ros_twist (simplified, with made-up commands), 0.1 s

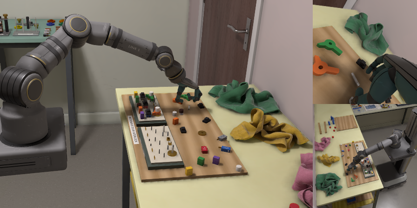R 632 173 37, -1 0 -100, 100 -2 -1, 23, tips 13 15 90, 13 64 91, 5 37 62. Base. Camera 169 -1134 676, 23 88 -43, 97 -23 4

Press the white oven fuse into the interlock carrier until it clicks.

twist: {linear: {x: 0.000, y: 0.000, z: 0.000}, angular: {x: 0.02, y: 0.03, z: -0.70}}
gripper: {position: 0.023}
thumb: {thumb_x: 0.000, thumb_y: 0.000, thumb_z: 0.000}
index: {index_x: 0.000, index_y: 0.000, index_z: 0.000}
middle: {middle_x: 0.000, middle_y: 0.000, middle_z: 0.000}
cmd_vel: {linear: {x: 0.000, y: 0.000}, angular: {z: 0.00}}
